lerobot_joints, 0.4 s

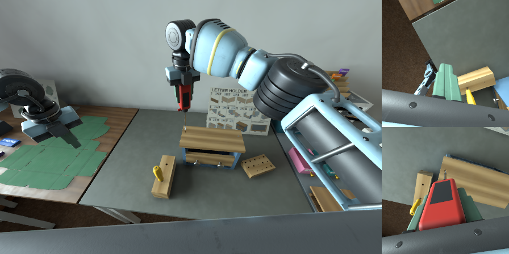R joints 112 -2 -84 46 93 -100 30, 570 -1 1147, 0 0 -100, 33 -94 0, 42. L joints 129 68 -114 111 -81 88 -96, 414 376 1076, -1 0 -100, 69 -72 -1, 0. Torso joints 497. Base. Head -3 45. Camera 123 -4 1425, 71 -4 -70, -5 -100 0
{"right_j1.pos": 112.0, "right_j2.pos": -2.4, "right_j3.pos": -83.8, "right_j4.pos": 45.7, "right_j5.pos": 92.7, "right_j6.pos": -100.5, "right_j7.pos": 29.5, "right_grip.pos": 38, "left_j1.pos": 128.6, "left_j2.pos": 68.3, "left_j3.pos": -113.6, "left_j4.pos": 110.6, "left_j5.pos": -80.9, "left_j6.pos": 87.8, "left_j7.pos": -96.2, "left_grip.pos": 0, "t1.pos": 497.0, "forward.pos": 0.0, "left.pos": 0.0, "turn_left.pos": 0.0, "pan.pos": -3.0, "tilt.pos": 44.6}

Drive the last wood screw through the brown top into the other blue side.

{"right_j1.pos": 111.6, "right_j2.pos": -1.8, "right_j3.pos": -83.7, "right_j4.pos": 46.7, "right_j5.pos": 92.5, "right_j6.pos": -100.3, "right_j7.pos": 29.9, "right_grip.pos": 29, "left_j1.pos": 128.6, "left_j2.pos": 68.3, "left_j3.pos": -113.6, "left_j4.pos": 110.6, "left_j5.pos": -80.9, "left_j6.pos": 87.8, "left_j7.pos": -96.1, "left_grip.pos": 0, "t1.pos": 497.1, "forward.pos": 0.0, "left.pos": 0.0, "turn_left.pos": 0.0, "pan.pos": -3.0, "tilt.pos": 44.6}
